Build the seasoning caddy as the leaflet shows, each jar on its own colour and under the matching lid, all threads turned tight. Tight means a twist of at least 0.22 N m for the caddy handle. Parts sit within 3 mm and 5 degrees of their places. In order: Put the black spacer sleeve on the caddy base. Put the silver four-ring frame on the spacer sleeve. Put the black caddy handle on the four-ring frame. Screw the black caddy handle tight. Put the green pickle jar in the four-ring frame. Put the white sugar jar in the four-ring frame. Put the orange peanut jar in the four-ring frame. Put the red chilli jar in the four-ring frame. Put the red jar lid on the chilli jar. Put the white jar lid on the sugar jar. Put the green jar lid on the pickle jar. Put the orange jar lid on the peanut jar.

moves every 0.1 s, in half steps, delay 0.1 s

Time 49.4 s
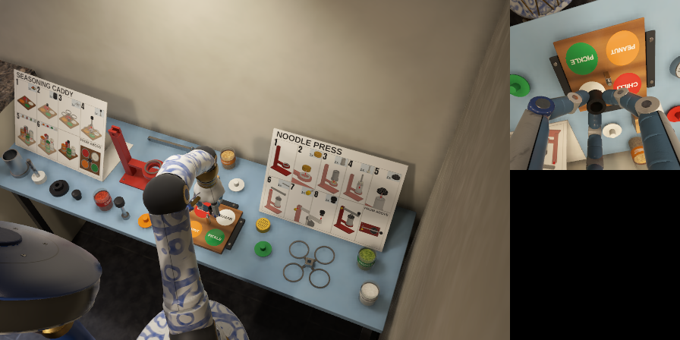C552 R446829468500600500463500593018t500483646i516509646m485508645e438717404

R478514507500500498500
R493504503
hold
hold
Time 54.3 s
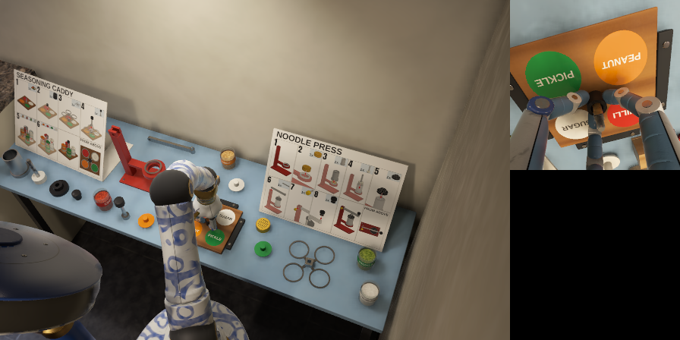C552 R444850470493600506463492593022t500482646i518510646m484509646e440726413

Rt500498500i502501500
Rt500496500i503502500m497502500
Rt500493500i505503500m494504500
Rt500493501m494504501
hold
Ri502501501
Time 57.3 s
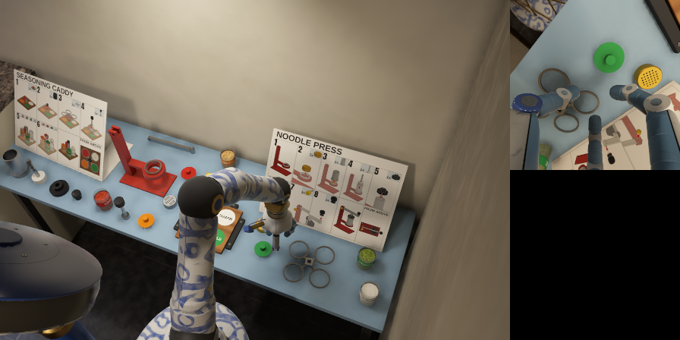C552 R504833440499600501517500599044t500470646i526515647m474515647e461715400

R596510459499520498500
R578516467500514498500
R555524476500506498500
R530518486
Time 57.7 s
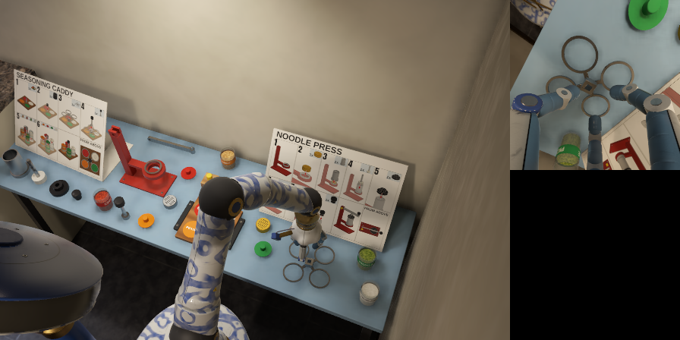C552 R522837433500600500527500596044t500470646i526515647m474515647e471719401

hold
R500500500500500500500
hold
R500502500
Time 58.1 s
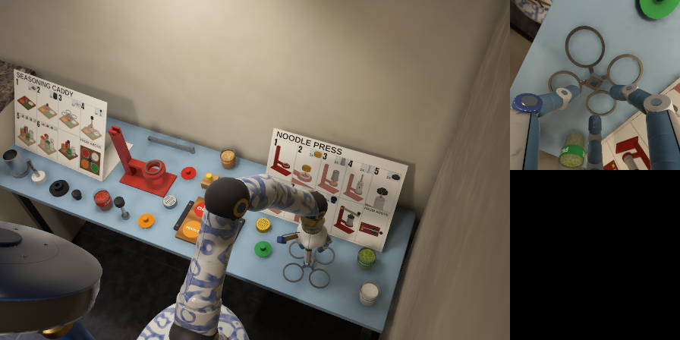C552 R523838432500600500527500596044t500470646i526515647m474515647e472719402

R498518500
R499540498500502500500
R500550498
R500548500
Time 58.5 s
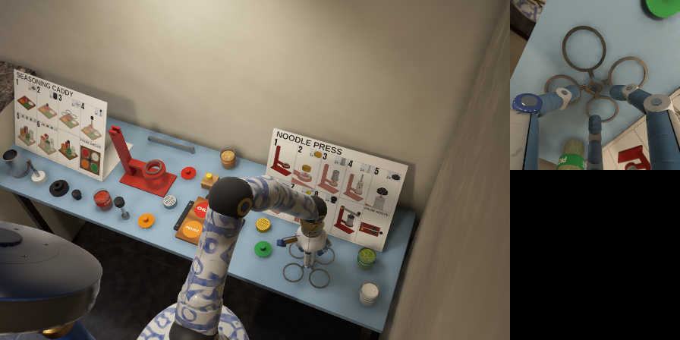C552 R523845432500600500528500596044t500470646i526515647m474515647e475723405

R498540500
R500530500
R500518500
hold
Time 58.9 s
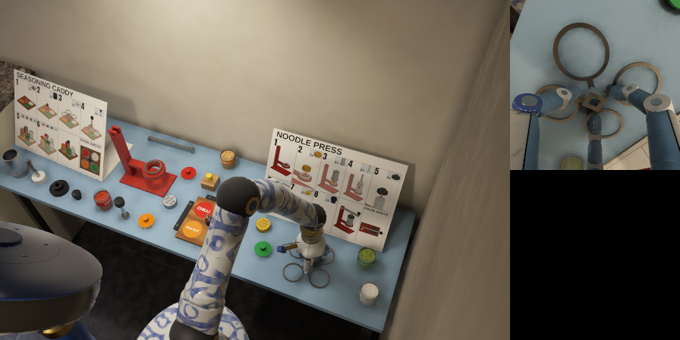C552 R523852432500600500528500596044t500470646i526515647m474515647e478727407

hold
Rt500501500i498499500m501499500
Rt500506500i494496500m506497500
Rt500512500i490494500m510494500
Rt500511500i495497500m510494500
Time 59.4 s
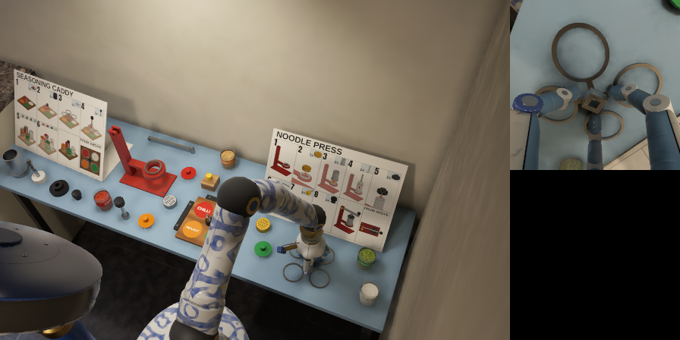C552 R523852432500600500528500596037t500473646i523513647m477514647e478727407

Rt500505500i495497500m505497500
Ri497498499m502499499
Rt500503498i492496497m506497497
Rt500507496i488494494m510495494
Rt500505497i491495495m508496496
hold
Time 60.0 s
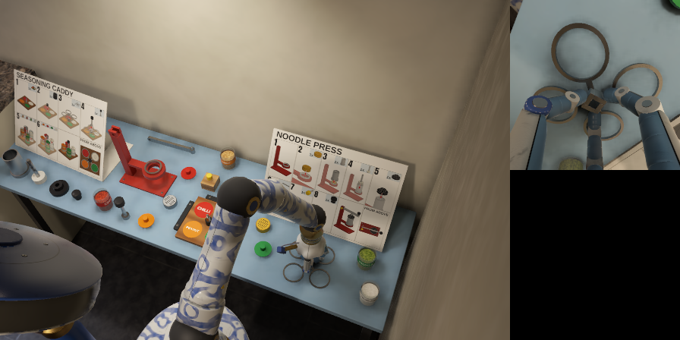C552 R523852432500600500528500596024t500481646i518510647m482509646e478727407

hold
Ri492497497
hold
hold
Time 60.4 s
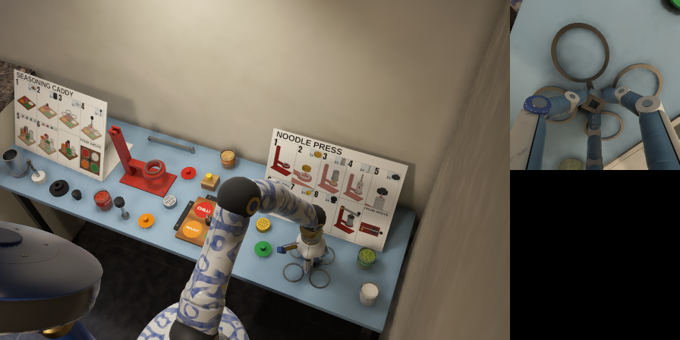C552 R523852432500600500528500596024t500480646i518509646m482509646e478727407

R498478500
R496454501
R479434510500502500500
R462424520
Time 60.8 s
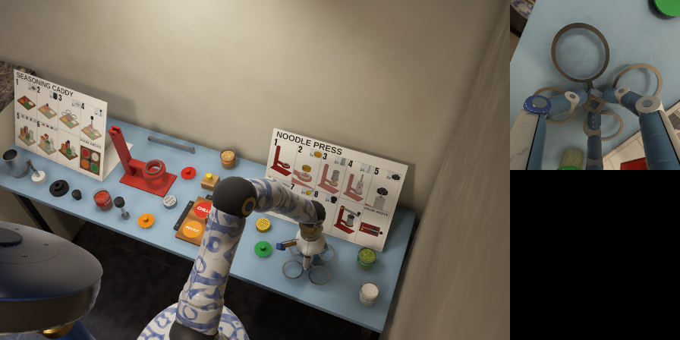C552 R521844433500600501529500596024t500481646i518509647m482509646e473721404

R439438531500504500500t500506498i490496496m510497496e438468485
R423460537i489495495m511496495
R414478541498504500500t500507498i488495495
R412488543498506500500m511495495
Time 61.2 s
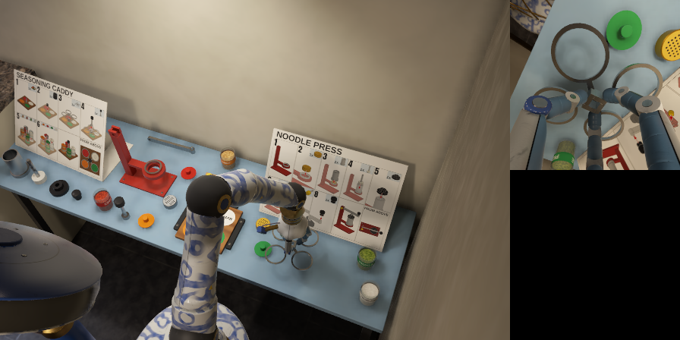C552 R505834441501600500532499595023t500481646i518509647m482510646e460716401

R409492544500504502500
R409492544501504502500t500506497
R409492544500506500500
R409492544500506500500
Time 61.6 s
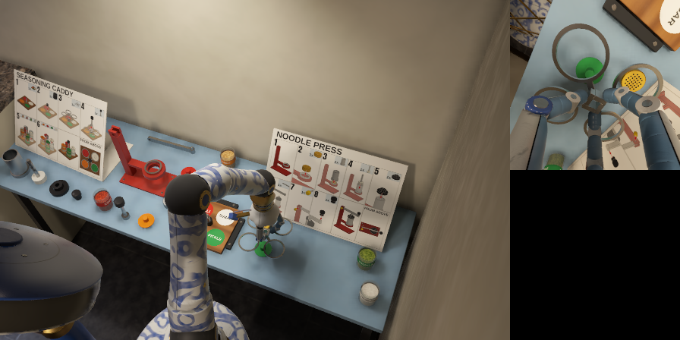C552 R485832451501600500535500594023t500481646i518510647m482510646e449715402

R409492544501504502500
R410492543501504502500
R410494543500504500500
R412494543500504500500e453514509
